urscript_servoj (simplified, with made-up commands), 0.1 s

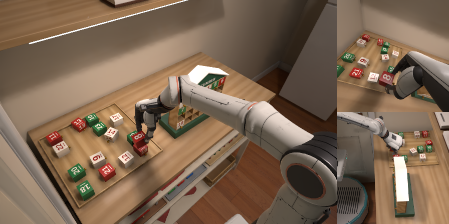R joints 2 -1 112 4 47 -15, 591 63 152, -13 24 -96, 99 -5 -15, 22, tips 22 36 176, 21 95 178, 9 64 89, -14 60 80, -31 59 73. Torso joints 448. Base. Camera 89 345 852, 55 -44 -71, -58 -81 6
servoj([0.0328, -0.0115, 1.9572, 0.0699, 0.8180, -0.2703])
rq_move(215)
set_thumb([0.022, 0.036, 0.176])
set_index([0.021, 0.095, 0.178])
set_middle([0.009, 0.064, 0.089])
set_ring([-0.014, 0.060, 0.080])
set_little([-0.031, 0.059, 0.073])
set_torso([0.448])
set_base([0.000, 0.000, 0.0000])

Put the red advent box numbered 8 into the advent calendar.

servoj([0.0420, -0.1841, 2.0768, -0.2521, 0.8527, 0.1873])
rq_move(243)
set_thumb([0.023, 0.063, 0.169])
set_index([0.025, 0.070, 0.170])
set_ring([-0.014, 0.061, 0.079])
set_little([-0.030, 0.059, 0.073])
set_base([0.000, 0.000, -0.0002])
